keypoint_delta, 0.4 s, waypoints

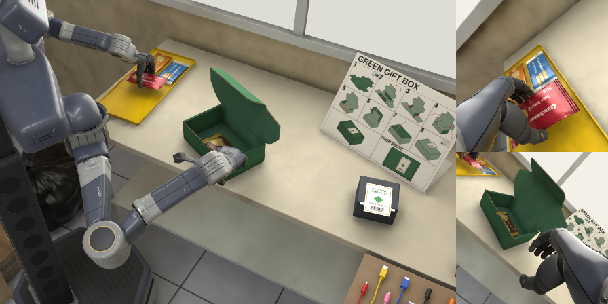R 10 1097 1014, 6 98 20, 31 -21 93, 47, tips 15 16 124, 21 78 125, 4 78 125, -13 78 121, -28 80 109. L -292 1207 1603, 0 100 0, -40 0 -92, 67, tips 15 -4 125, 21 -86 126, 4 -87 125, -13 -87 121, -27 -83 110. Base. Camera 1263, 1 71 71, 100 -2 0

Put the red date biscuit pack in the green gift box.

R500500500501499505499501496t500501500i500500500m501500500r500500500l500499500 L506455495505500514494500487t500486500i500508500m500505500r500502500 B500500500
